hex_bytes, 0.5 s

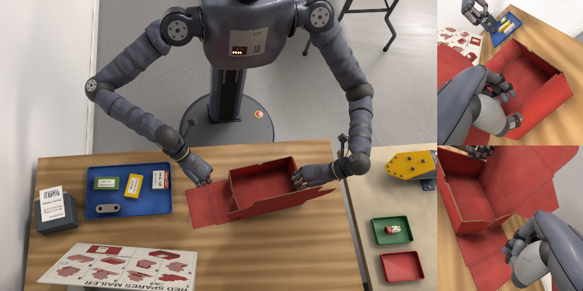R -2 1237 440, 11 99 -6, 81 -12 -58, 0, tips 21 44 80, 18 47 124, 6 43 75, -10 40 66, -22 39 60. L 343 1280 450, -17 98 -1, 98 17 5, 27, tips 16 -26 124, 21 -68 126, 4 -68 125, -12 -68 122, -27 -70 109. Base. Camera 1383, 3 91 41, 100 -4 0

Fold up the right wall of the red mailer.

7F57FE80A800800800FFF80080080080080080080080080080080080080080080082969A7177C7763445B86800800800800800800800800800800800800800800800800800800
